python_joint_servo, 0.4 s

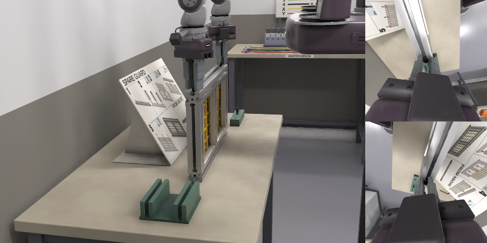R joints 1 27 25 114 -1 14 -118, 378 -195 273, 0 -1 -100, 88 47 0, 12. L joints 3 17 42 102 1 18 -121, 382 205 273, 0 0 -100, -89 45 0, 21. Torso joints 967. Base. Camera 99 1432 537, 24 -93 -28, -97 -24 -3
right.servo_j([0.014, 0.474, 0.434, 1.995, -0.025, 0.239, -2.055])
right.gripper.move(0.012)
left.servo_j([0.053, 0.302, 0.735, 1.784, 0.011, 0.319, -2.105])
left.gripper.move(0.021)
torso.move(0.967)
base.move(0.000, 0.000, 0.000)

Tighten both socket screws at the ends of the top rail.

right.servo_j([0.016, 0.464, 0.452, 1.983, -0.024, 0.244, -1.094])
right.gripper.move(0.000)
left.servo_j([0.050, 0.302, 0.731, 1.790, 0.000, 0.315, -1.125])
